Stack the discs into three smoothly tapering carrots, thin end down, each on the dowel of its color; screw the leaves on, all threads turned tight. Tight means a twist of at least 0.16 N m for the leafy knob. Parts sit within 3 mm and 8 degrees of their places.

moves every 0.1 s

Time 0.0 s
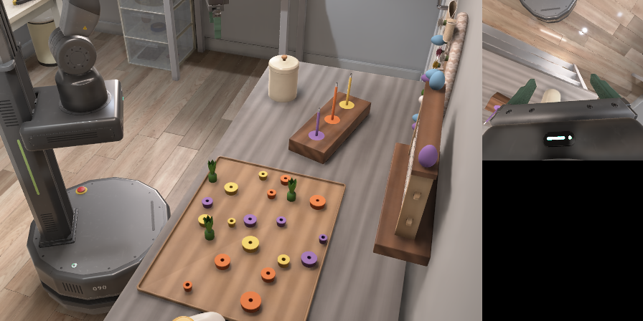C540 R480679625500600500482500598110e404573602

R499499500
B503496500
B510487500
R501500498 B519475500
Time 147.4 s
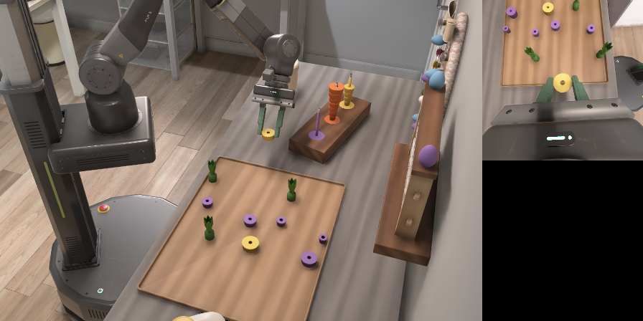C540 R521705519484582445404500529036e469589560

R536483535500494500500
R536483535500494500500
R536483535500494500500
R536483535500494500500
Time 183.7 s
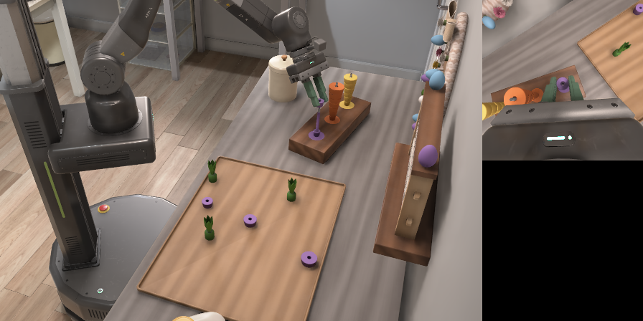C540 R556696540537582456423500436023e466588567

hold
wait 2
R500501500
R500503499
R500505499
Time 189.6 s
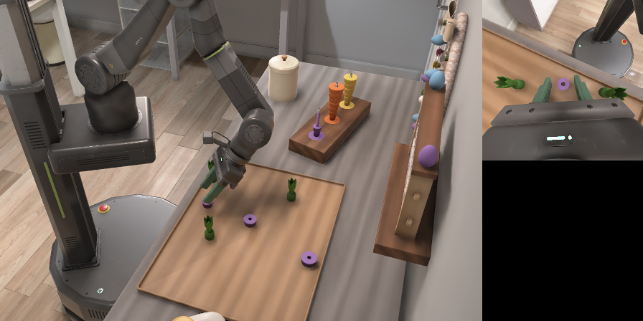C540 R477724480443582490482500598045e473601522

hold
hold
R499504500
R498508500
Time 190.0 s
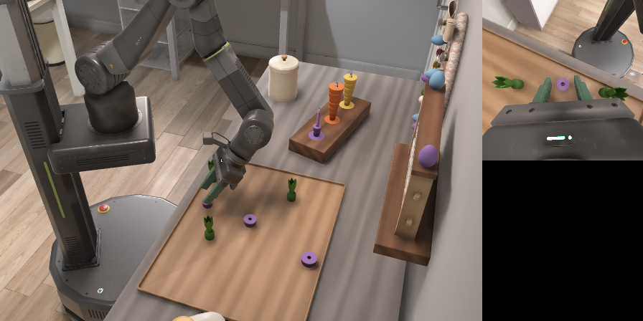C540 R477725480443582490482500598045e473601522

R498512500
R499515500
R499513500
R499509500
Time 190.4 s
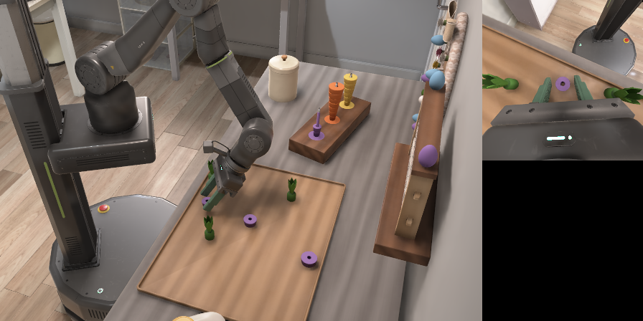C540 R476732480443582490482500598045e476605520

hold
hold
R499499501500500500460
R499499501500500500460
R500499501500500499460
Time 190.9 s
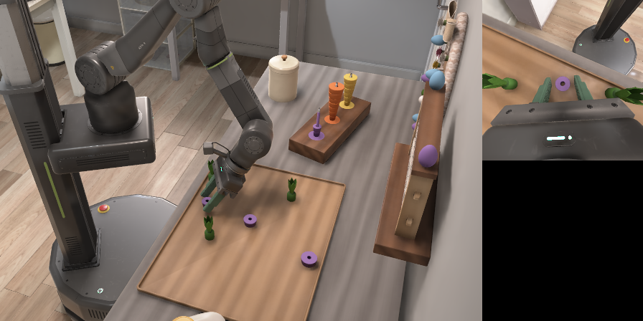C540 R476732480443582490482500598045e476606520

hold
R499500501499500500460
R499500501499500500490
R499500501500500500490
R499500501500500500490
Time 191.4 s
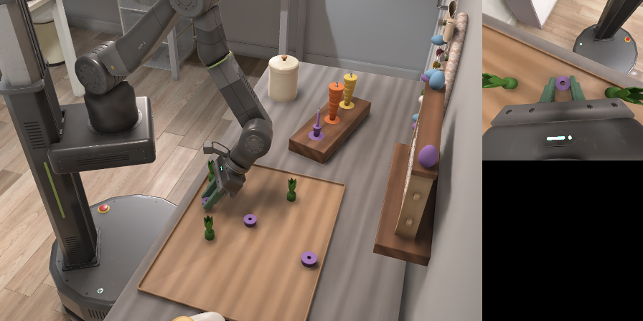C540 R477732480444582490482500598027e476605520

hold
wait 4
R499490501
R500479502500499500500
R504469504500497500500
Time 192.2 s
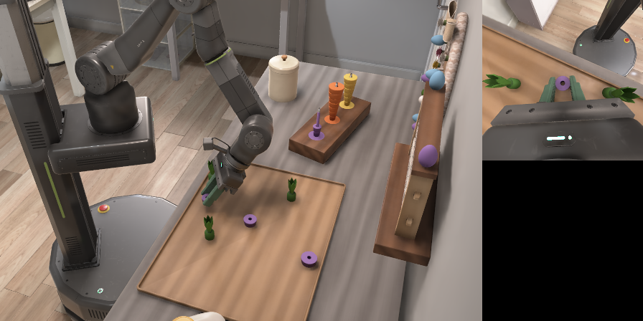C540 R477728480444582489482500598027e474602522

R509464508500493500500
R519468516500484500500
R529475523500476500500
R536481527500473500500
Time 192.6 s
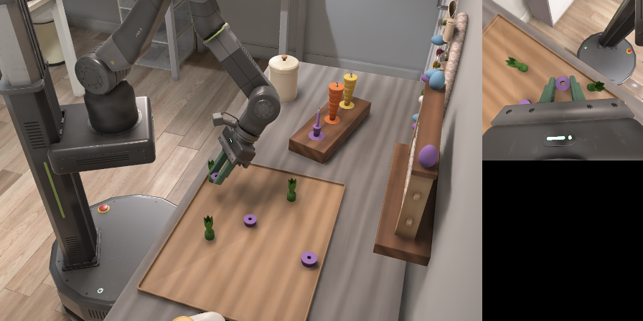C540 R485714486448582477459500591027e470594534

R537484528500472500500
R537486529500471500500
R538486530500470500500
R539486530500470500500
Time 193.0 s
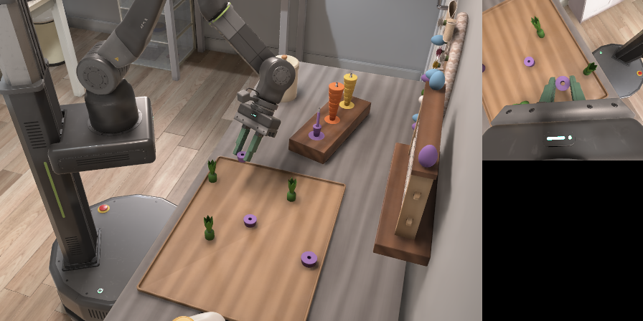C540 R503708499463582456424500565027e469590548

R539485529500471499500
R539485529501470499500
R539485530501470500500
R539485531500470500500
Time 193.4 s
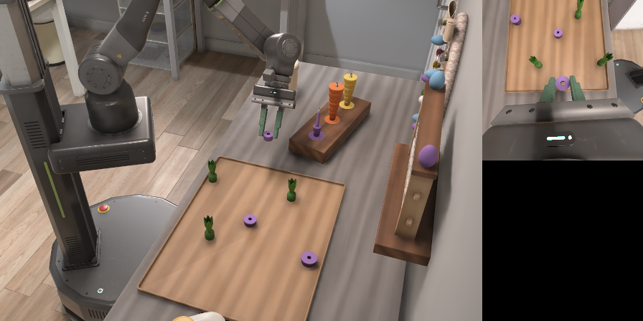C540 R520701513486582444403500524027e466587558

R540486531500470499500
R540485531500469499500
R540485531500469499500
R540485531500469500500
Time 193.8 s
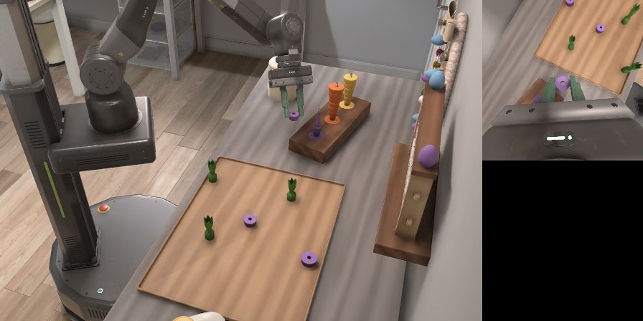C540 R539695527513582444403500477027e463586565

R540487531500470500500
R535494527501474499500
R527503522501478499500
R517509513500486500500
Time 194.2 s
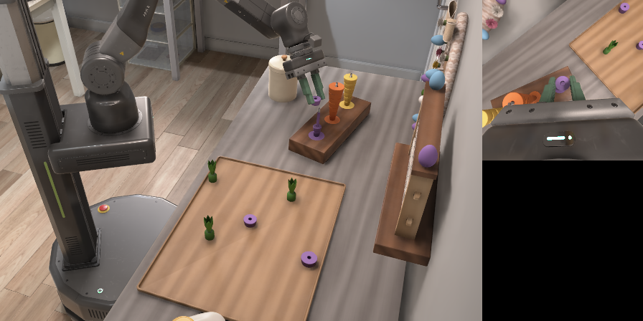C540 R554693539534582454420500440027e464586567

R507510506500494500500
R502506502
R499502500
hold
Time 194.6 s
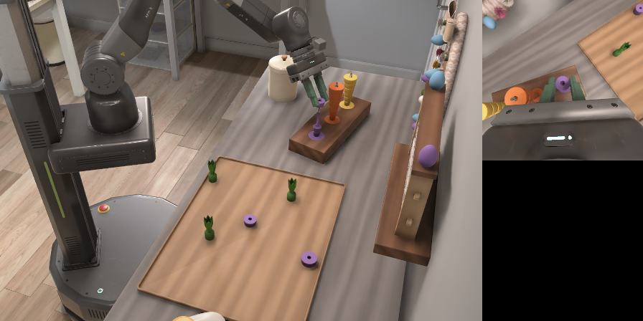C540 R557696541537582456423500436027e466588568

hold
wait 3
R499499499
hold
hold
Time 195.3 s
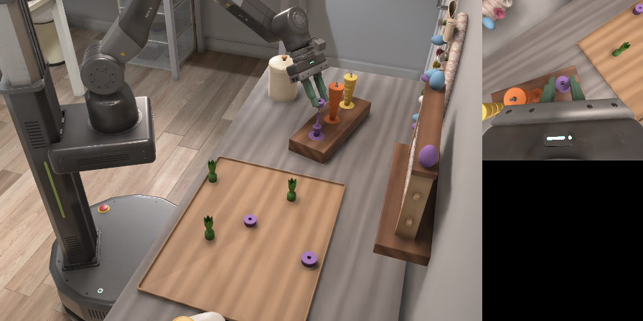C540 R556696540537582456423500436027e466588567

hold
R499501500
R500503500
R500506500
R499508500
